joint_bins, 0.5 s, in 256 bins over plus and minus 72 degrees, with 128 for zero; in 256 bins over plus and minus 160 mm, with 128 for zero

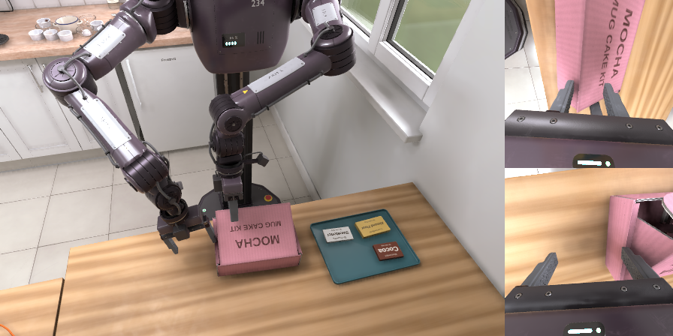R joints 67 51 -91 85 -56 -6 122, 518 -238 68, 14 22 -97, 4 97 22, 100. L joints 89 -10 -110 72 -67 -12 79, 491 -119 146, 29 -2 -96, 95 -7 29, 45. Torso joints 888. Base. Camera 989 -203 849, -66 18 -73, 24 97 2

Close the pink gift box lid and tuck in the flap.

128 128 128 128 128 128 128 232 131 124 133 109 120 148 114 104 128 128 128 128
